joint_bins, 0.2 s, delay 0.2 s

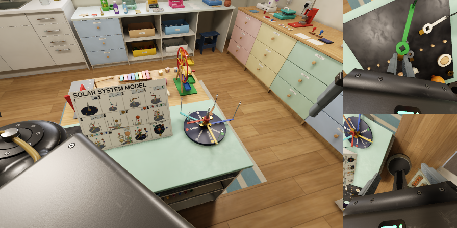R joints 156 9 -134 109 -41 52 -172, 441 -121 471, 0 0 -100, 0 -100 0, 110. L joints 76 131 -114 86 -47 14 -114, -21 768 114, 15 6 -99, 29 -96 -1, 15. Torso joints 749. Base. Head 36 48. Camera 113 46 683, 54 39 -74, 59 -81 0

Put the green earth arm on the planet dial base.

128 128 128 128 128 128 128 255 112 127 151 159 122 126 106 16 128 128 128 128 128 128
